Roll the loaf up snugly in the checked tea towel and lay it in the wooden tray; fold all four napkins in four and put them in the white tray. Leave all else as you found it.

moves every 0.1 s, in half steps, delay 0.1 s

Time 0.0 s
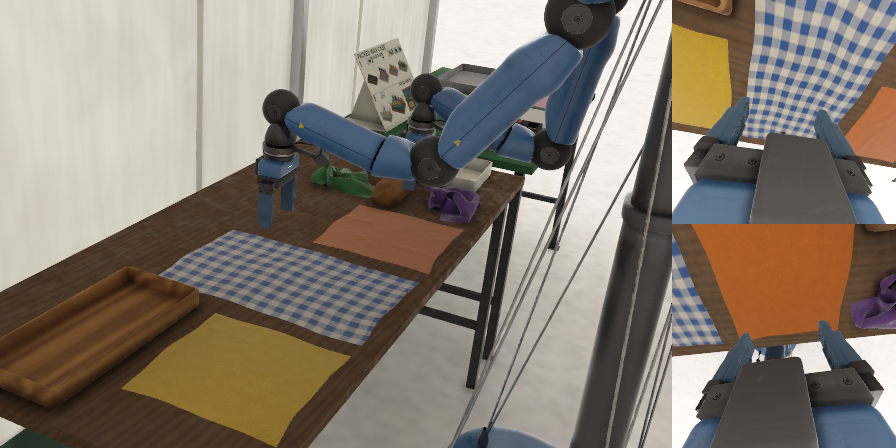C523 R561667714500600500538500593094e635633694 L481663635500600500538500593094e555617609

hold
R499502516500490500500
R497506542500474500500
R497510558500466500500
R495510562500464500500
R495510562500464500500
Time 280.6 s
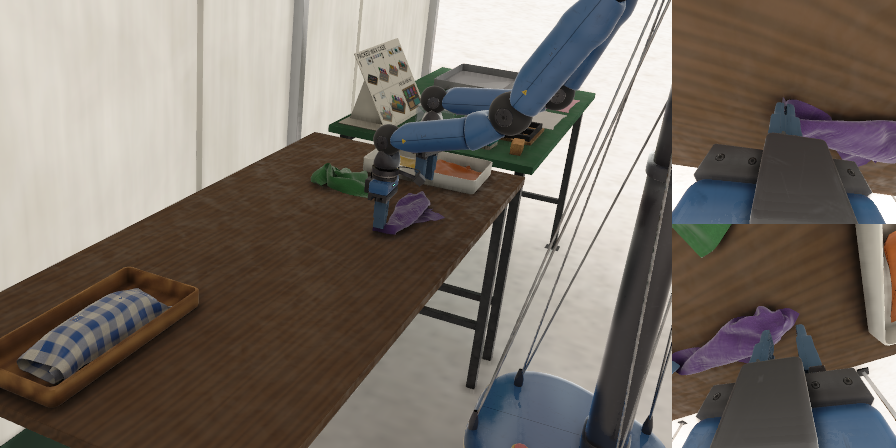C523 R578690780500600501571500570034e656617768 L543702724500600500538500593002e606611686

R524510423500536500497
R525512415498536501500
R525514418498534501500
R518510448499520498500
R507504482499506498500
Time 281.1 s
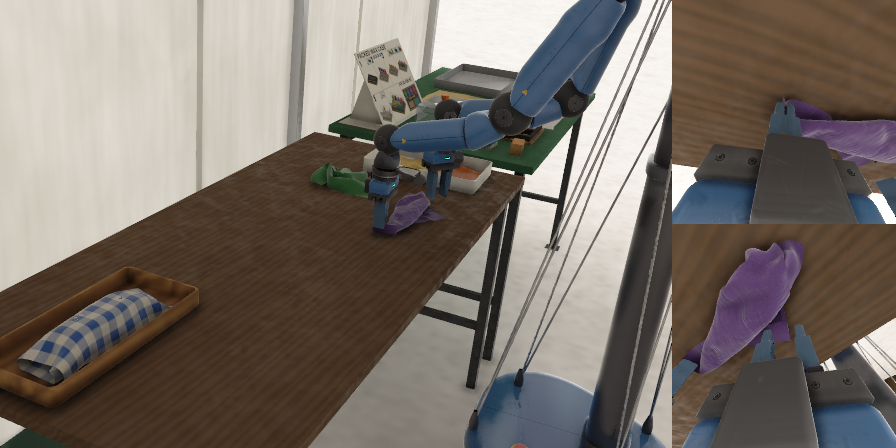C523 R585693760500600501589500546031e663619763 L543702724500600500538500593002e606611686

hold
hold
hold
hold
hold
R497512492
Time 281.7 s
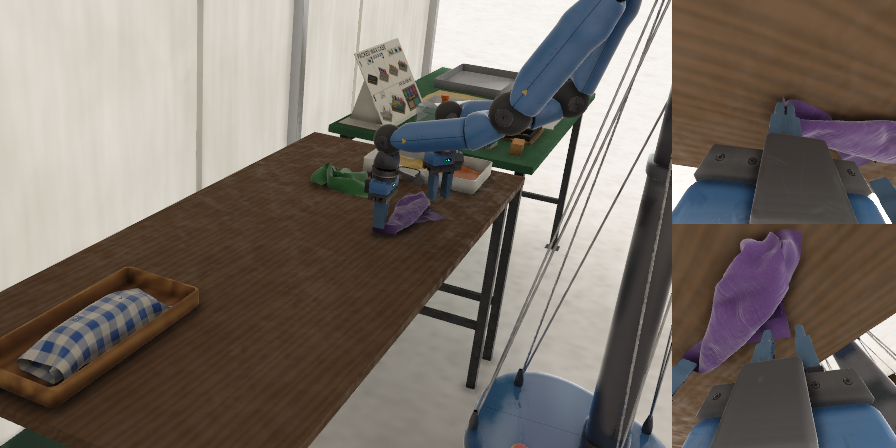C523 R584693760500600500589500546031e663619763 L543702724500600500538500593002e607611686

R495528484500500500503
R492534481
R492532481
R492532481
R494532482498502501500
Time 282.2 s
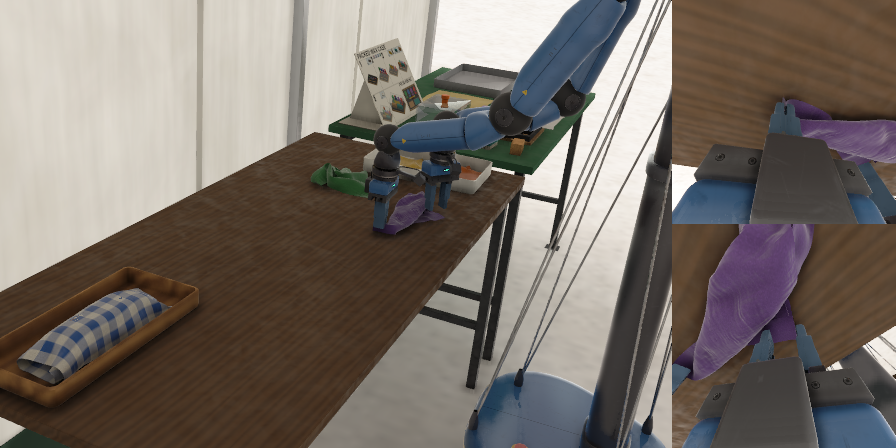C523 R583701755500600500589500546034e658618761 L543702724500600500538500593002e607611686

R496520488
R499510496
R500506500
R501506502
hold
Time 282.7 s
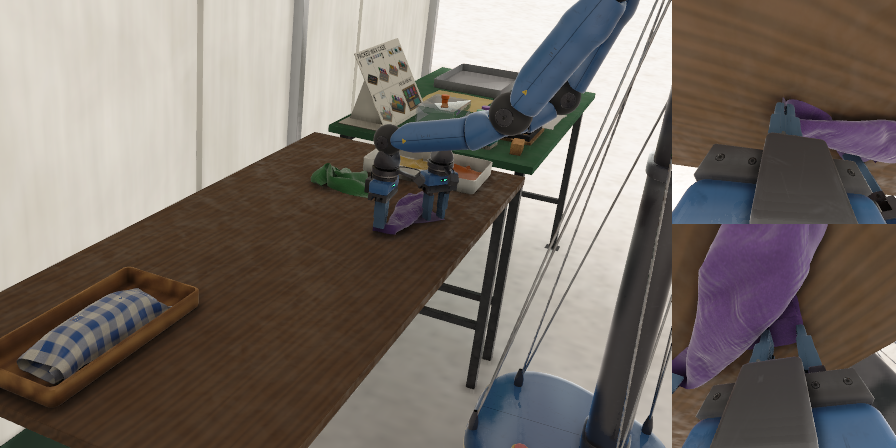C523 R582706754500600500589500545034e656617761 L543702724500600500538500593002e607611686

R500502500500500500490
R500502500500500500490
R497502500500500500490
R496502498
R496502498
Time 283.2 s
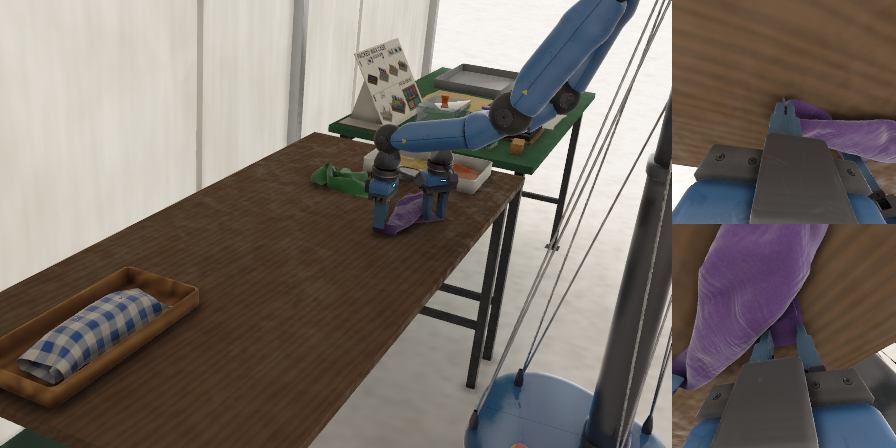C523 R581706753500600500589500545024e655617761 L543702724500600500538500593002e606611686

R496502498500498500490
R496502498500498500490
R496502498500500500490
R496502498
R496502498501500502490
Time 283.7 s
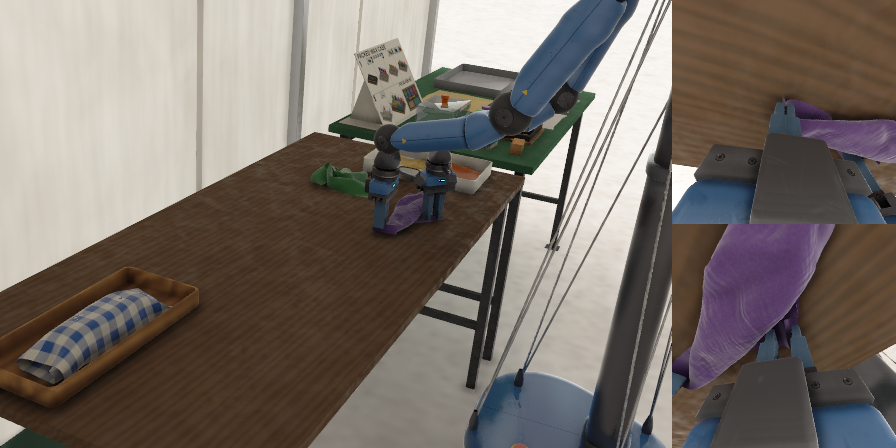C523 R580706753500600500589500546014e654616760 L543702724500600500538500593002e607611686

R496502498501500502493
R499502498500500500494
hold
R500502500500500500495
hold
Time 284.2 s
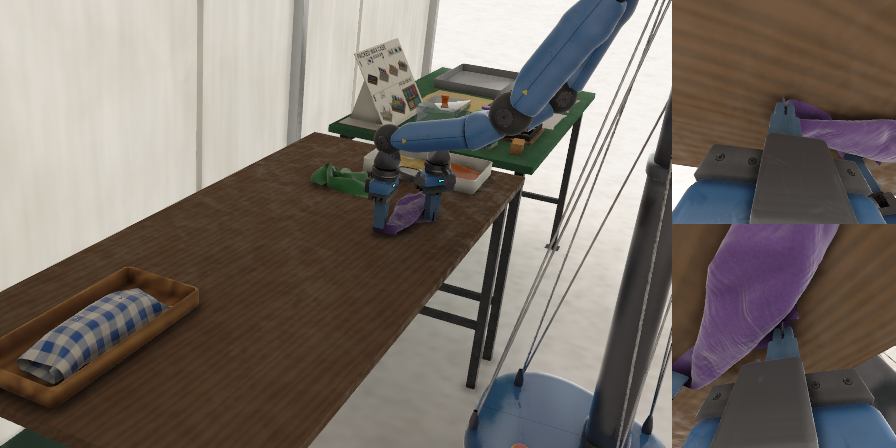C523 R580706752500600500589500546002e653616760 L543702724500600500538500593002e607611686

hold
R501490502500498500500 L500494500502504499500
R502476503500494500500 L502486499502506499500
R502468503500492500500 L503480498500506500500
R504464505499494498500 L506474495500506500500
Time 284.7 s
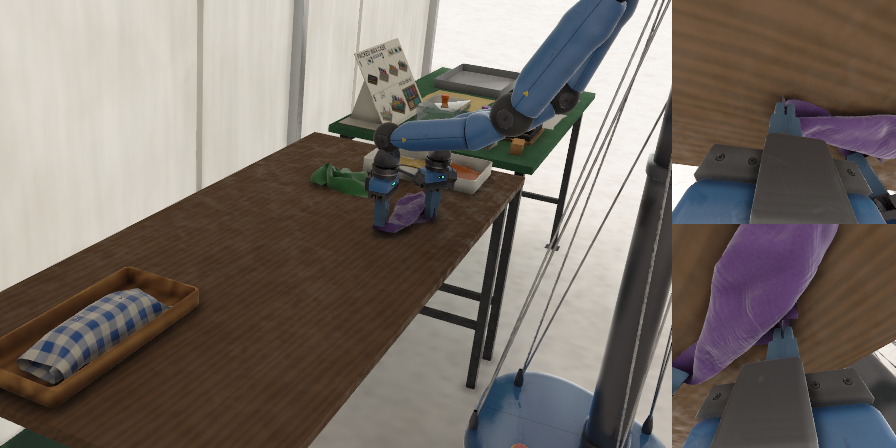C523 R580701753499600500587500549002e656617761 L544699723500600500541500591002e608612685

R504460505499494498500 L507470492500506500500
R504458505502492499500 L508468491500506500500
R502452506504484502500 L508462491502502503500
R502448506505478506500 L513456487505500506500
R506444505505476506500 L521446481505498506500
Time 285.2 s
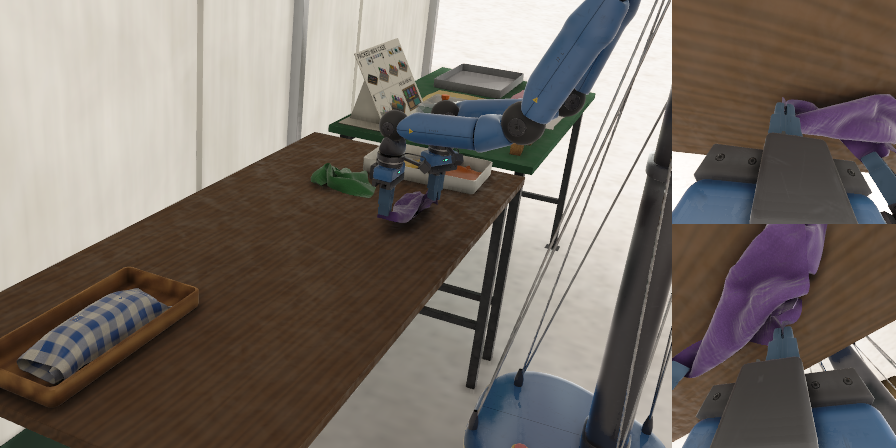C523 R581689755498600502581501559002e661618761 L546689721498600502544499590002e616616680

R506438505508476507500 L527438476505498506500
R509434505508476507500 L530432477505498509500
R509434505506476505500 L532430475503498508500
R511436504506474505500 L532432475505498506500
R508438501508476507500 L528436478505498506500
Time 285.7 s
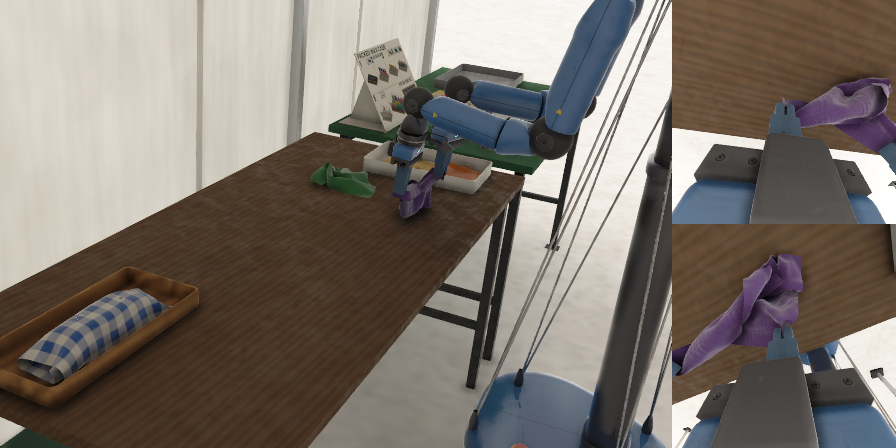C523 R583671756490599506564501577002e668620762 L554671714490599507542498591002e630621672

R510440500506482508500 L528440481505498509500
R512442499507486509500 L528440484504500512500
R513442497509486511500 L528442484504502512500
R515442496509488511500 L528442484504500512500
R515444493507488509500 L526444485504500512500
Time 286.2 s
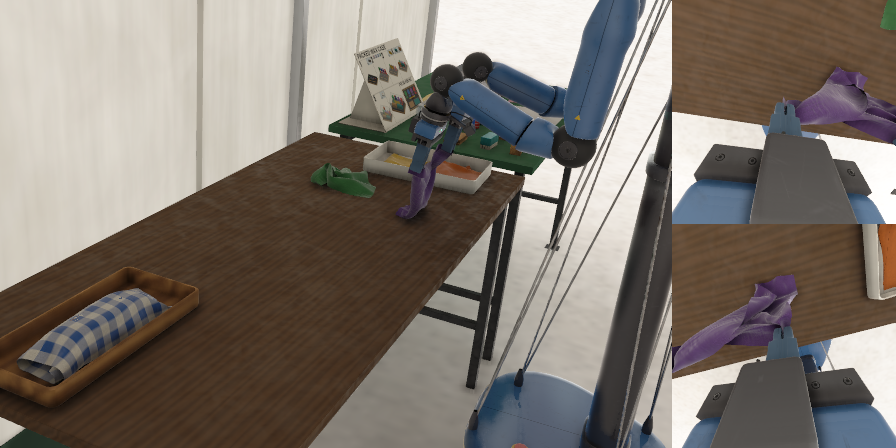C523 R586654755479597511552501586002e674621762 L562654709480597511542498591002e640622666

R516446495507488509500 L526446488504502512500
R516448495507488512500 L523448487504502512500
R515448493507488512500 L521448488505500514500
R515450493507494509500 L520450490505500514500
R515452493506498511500 L517454489504500512500
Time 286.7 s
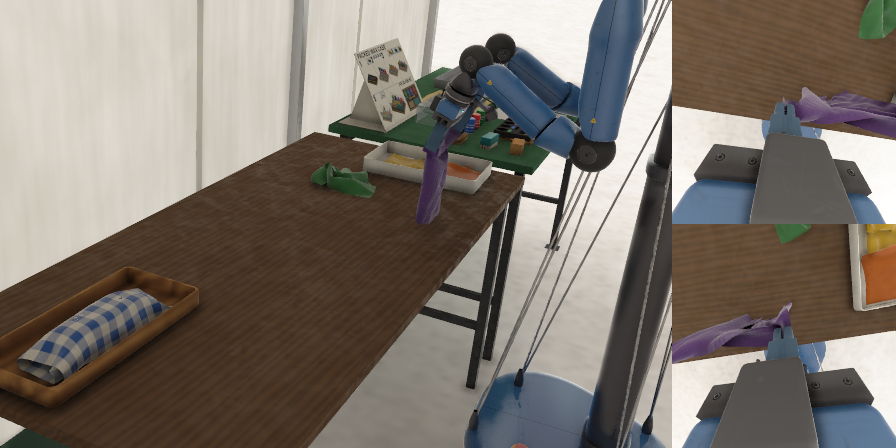C523 R591639754468593515543500590002e678622762 L569639706468593516543499590002e649622661

R515456493507500512500 L514456489504500512500
R514462492506500511500 L511460491506500511500
R508476494503500508500 L506476495
L502494499501500502500
hold
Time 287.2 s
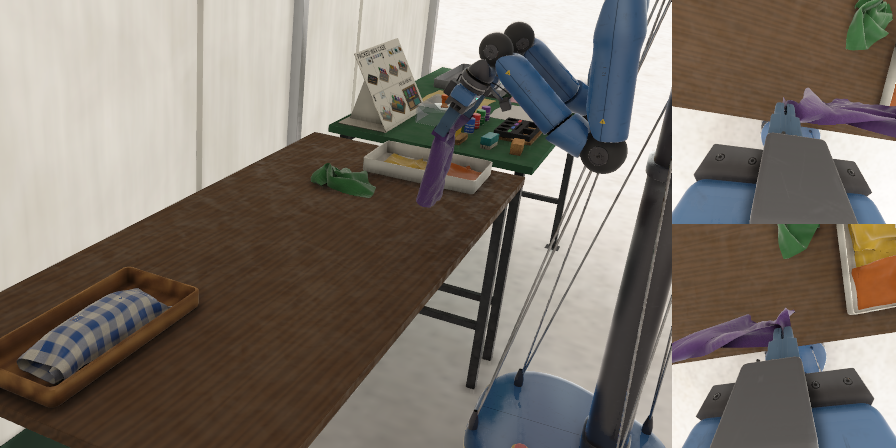C523 R594631752460590519543500590002e681622762 L571631704461590519543499590002e652621659

hold
L500500500
hold
hold
hold
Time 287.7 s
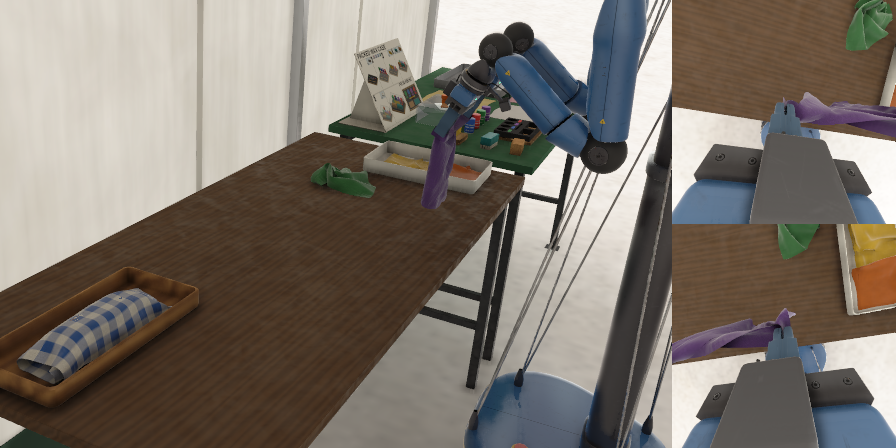C523 R594631752460590519543500590002e681622762 L571631704461590519543499590002e652621659

hold
hold
hold
hold
hold
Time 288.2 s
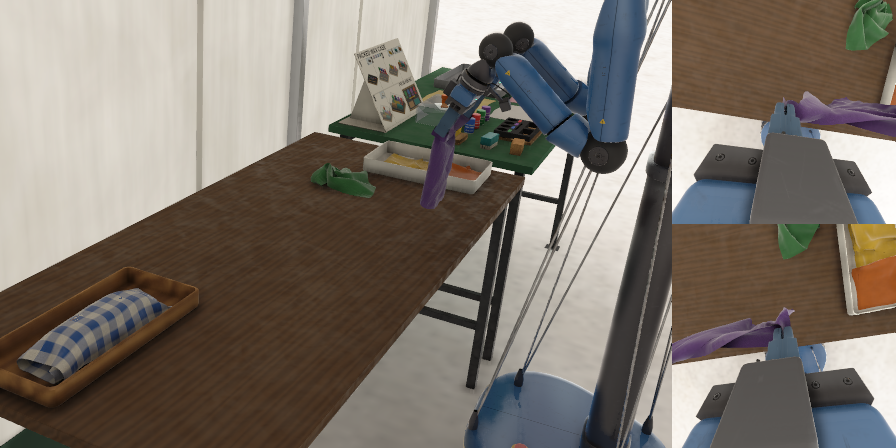C523 R594631752460590519543500590002e681622762 L571631704461590519543499590002e652621659

hold
hold
hold
hold
hold
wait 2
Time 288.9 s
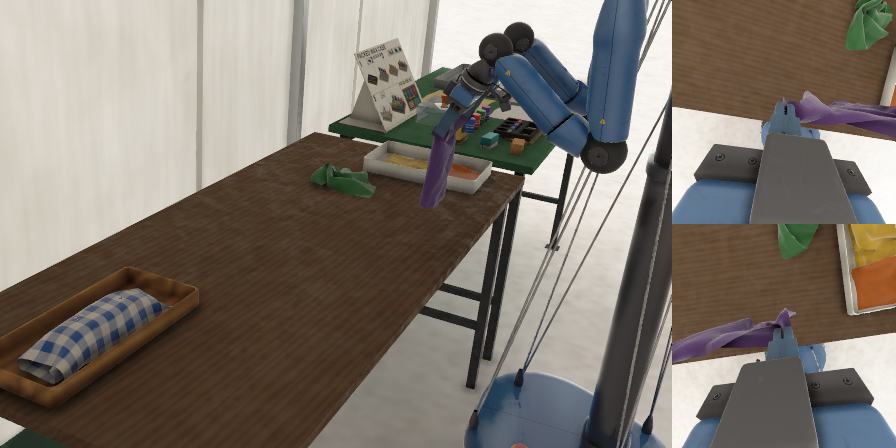C523 R594631752460590519543500590002e681622762 L571631704461590519543499590002e652621659

hold
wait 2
R462500507 L461500505
R425500510 L422500510
R409502513 L407502511
R409502513 L410504511
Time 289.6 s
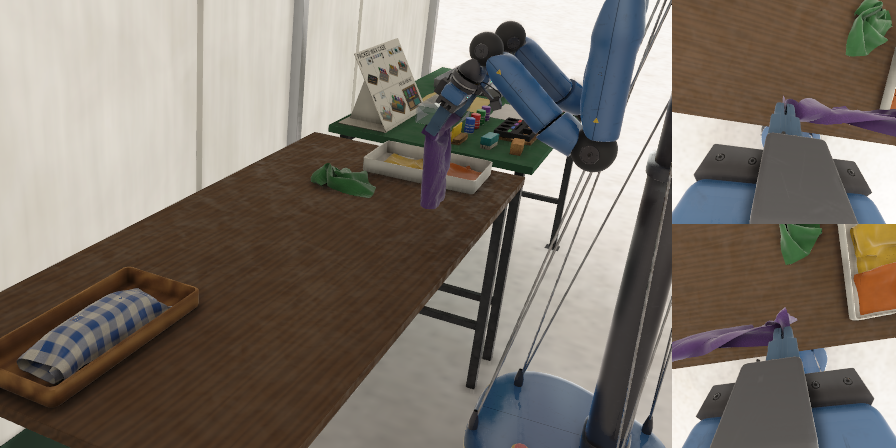C523 R584631754460590519543500590002e670620760 L561631706461590519543499590002e641622665

R417502514 L416502512
R424500513 L423498512
R425498515 L426498512500500503500
R424500516 L424500516
R419502517 L418502518
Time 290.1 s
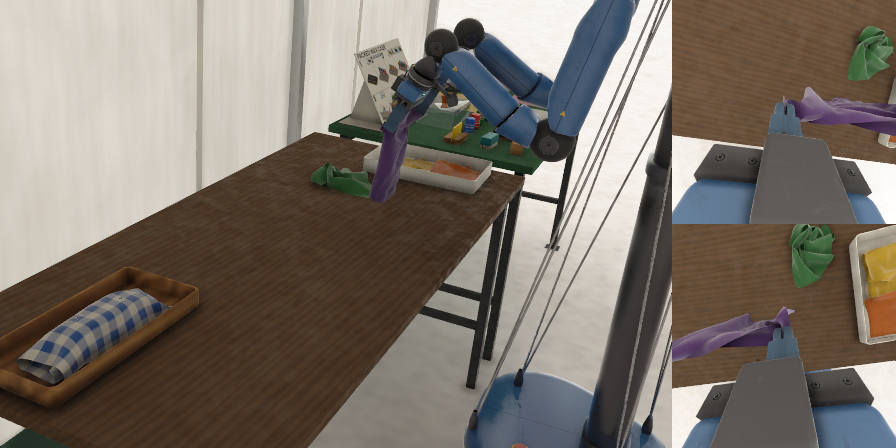C523 R560632758461590519543500590002e652615758 L537632709461590519543500590002e623619673

R415504521501498504500 L413502519502500503500
R416504519 L418504518
R423504519501500502500 L424504516
R434504516501500502500 L433504514500500503500
R445506514501500504500 L444504513501500504500
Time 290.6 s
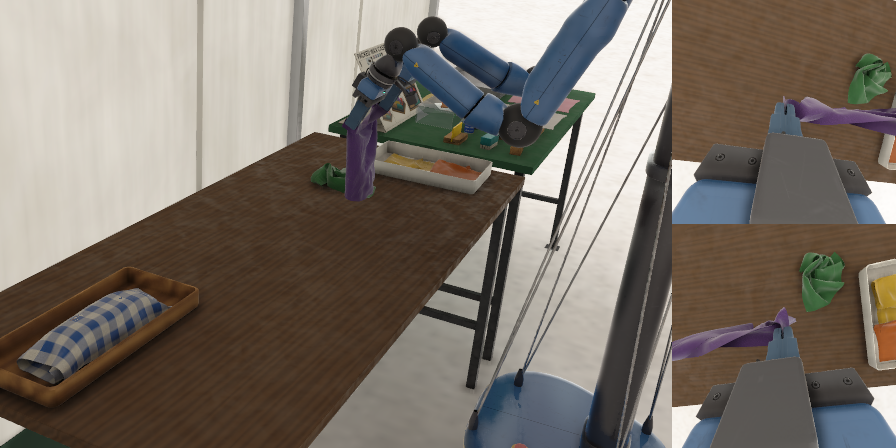C523 R538633763459589519543500590002e636607759 L515633714460589520543499590002e606613678

R462506509 L462506509
R476508506 L478508507
R491516502501500502500 L491516502
R500524500 L500524500
R503532498 L504532499
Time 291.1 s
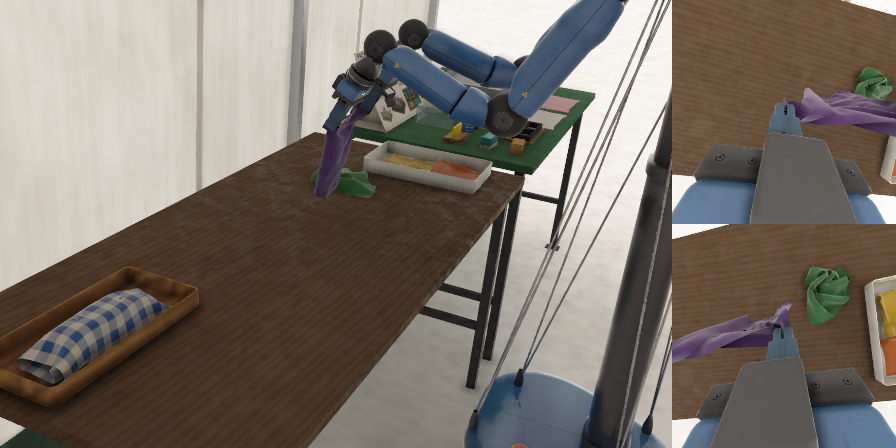C523 R530637765458588520543500590002e632605759 L507637716458589520543500590002e603611679

R508536497 L506536498
R515538493498500497500 L515538493499500498500
R525538490497500492500 L524538489496500495500
R536540485497498492500 L536538485497500492500
R545540480497498492500 L547538482497500492500
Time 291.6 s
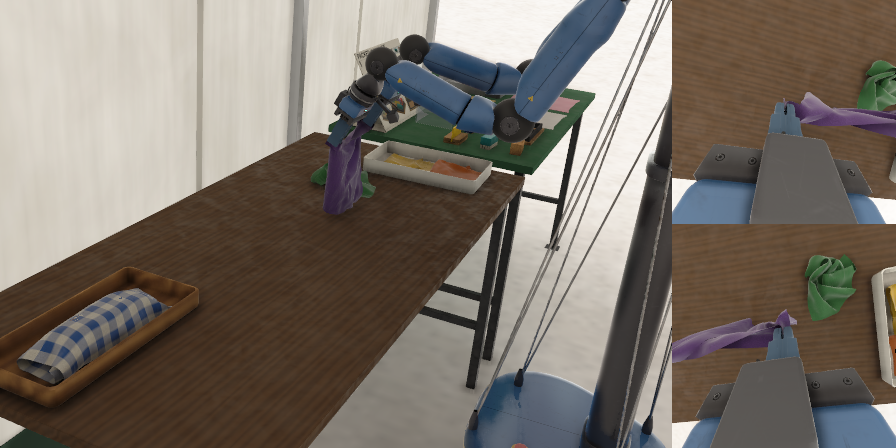C523 R534647763461590519543500590002e637608759 L511647714461590519543500590002e608614677

R554540478495500491500 L552540480495500491500
R556542477495500491500 L556544477495500491500
R556548477495500491500 L557548476495500491500
R557552476494500489500 L557552476494500489500
R562556475494500489500 L560554476494500489500
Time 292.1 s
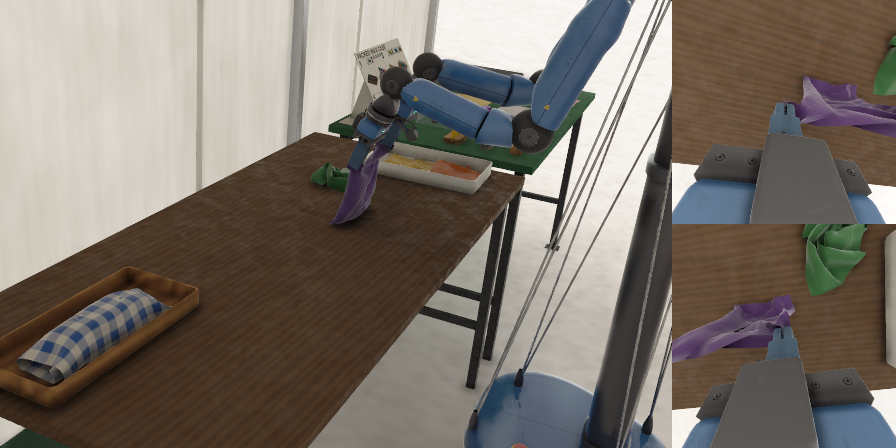C523 R549660757468594515543500590002e647613758 L526660708469594515543500590002e620618673

R563556474496500488500 L563556474494500489500
R565556473496500488500 L565556473496500488500
R565556473494500489500 L565556473496500488500
R562554475494500489500 L563556474494500489500
R560554476494500489500 L562554475494500489500
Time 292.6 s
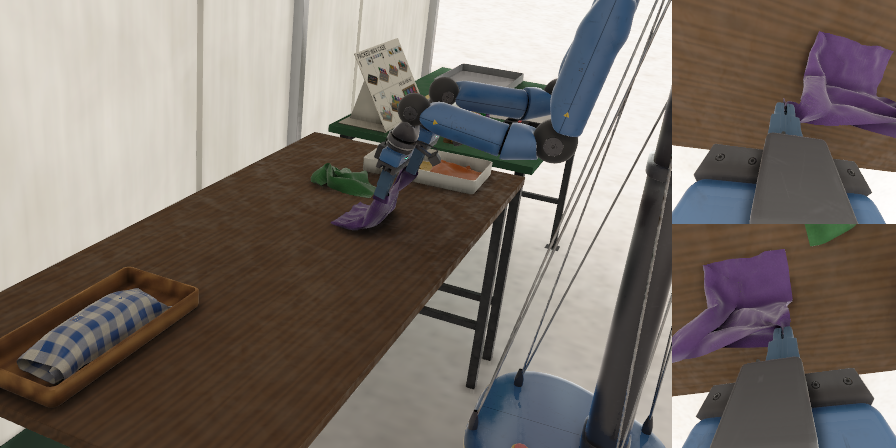C523 R566676750479597510543500590002e658618758 L543676701479597511543499590002e633621668

R560554476494500489500 L558552477494500489500
R557550476494500489500 L556550477494500489500
R553544477494498489500 L553546477494500489500
R550540479494500489500 L550540479494500489500
R543534484495500491500 L544534481495500491500
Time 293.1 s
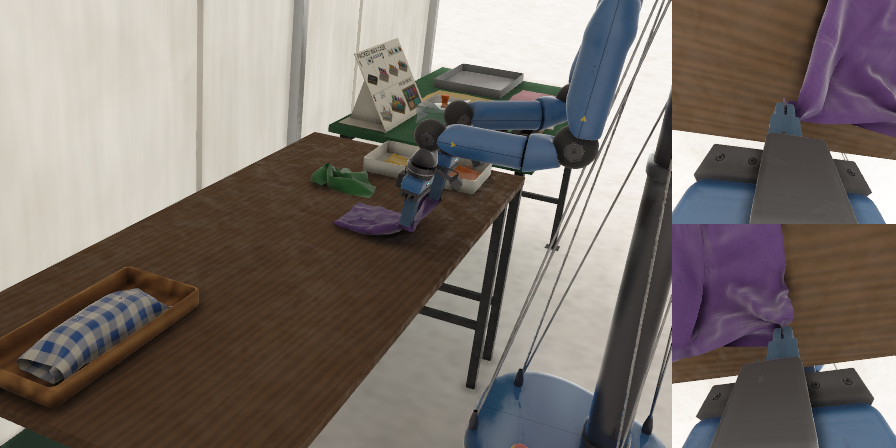C523 R582690743489599505543500590002e666620759 L559690694489599505543500590002e641622665

R539528485497500492500 L538528483498500494500
R535524486498500494500 L536524485498500494500
R533522487498500494500 L533522487498500494500
R529518488498500494500 L529518488498500494500
R523512490496500495500 L523512490496500495500
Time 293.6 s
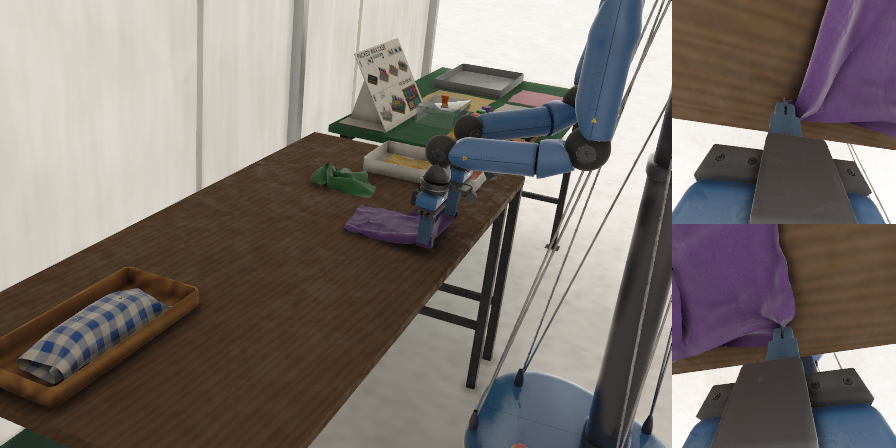C523 R592697739495600503543500590002e670620759 L569697690495600503543499590002e646622663

R514506495 L514506495
hold
R500500500
hold
R500500500500500500518 L499500498500500500518
R501500502 L499500496
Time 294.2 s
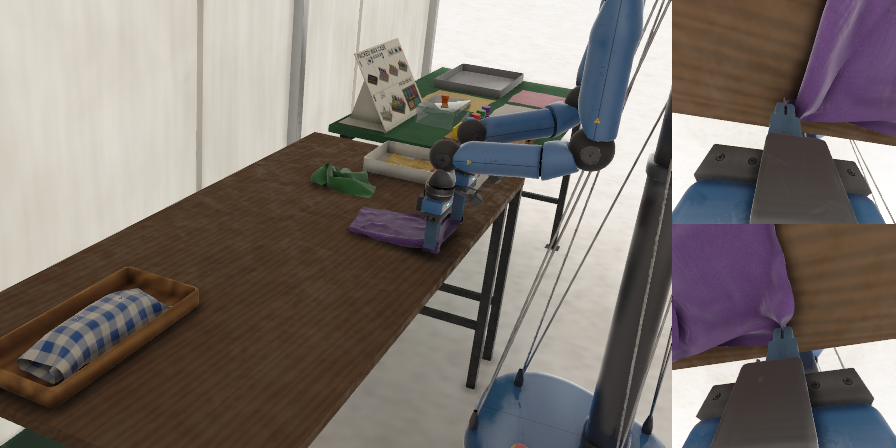C523 R595698738497600501543500590002e671621759 L572698689497600502543500590002e647622663

R502500506500498500538 L498500494500500500538
R503500508 L497498492
R505496509 L495496491
R503482513 L494482492
R501466517 L489466493
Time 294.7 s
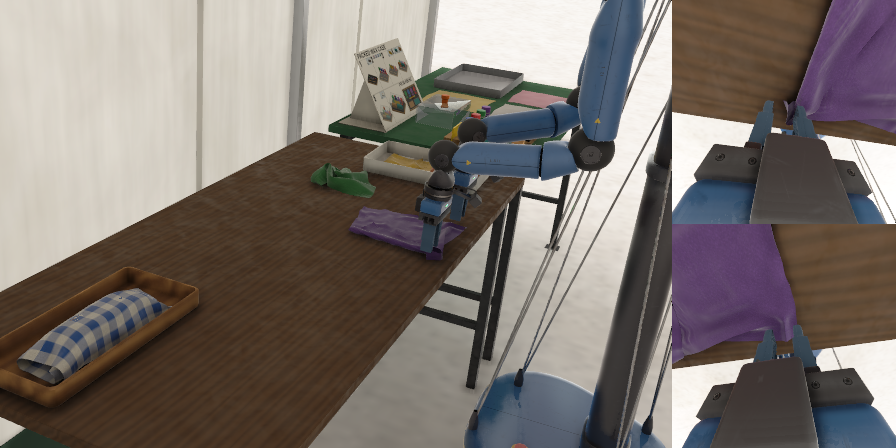C523 R595697741497600501542500591040e673621760 L570697687497600502543500590040e647622663

R499456518 L486456495
R498454520502504499500 L484454499500502500500
R496464524502516499500 L484464505500514500500
R494476525500528500500 L480476510499528498500
R492484526499532498500 L477482516499534498500
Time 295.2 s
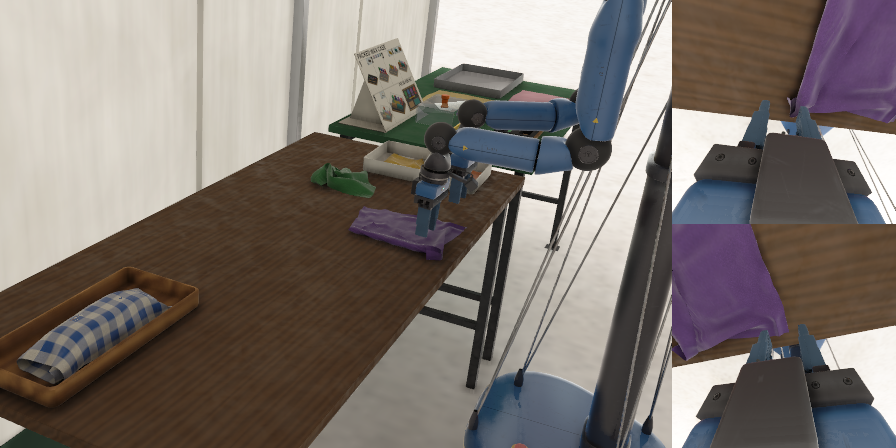C523 R595687746497600502553500585040e674621761 L566686688497600502553500585040e644622664

R488484527499534498500 L472484519499534498500
R486484528499534498500 L468486525499532498500
R488486530499532498500 L466488529499532498500
R485488532500532500500 L463488534499534498500
R482490532500534500500 L459490539499534498500
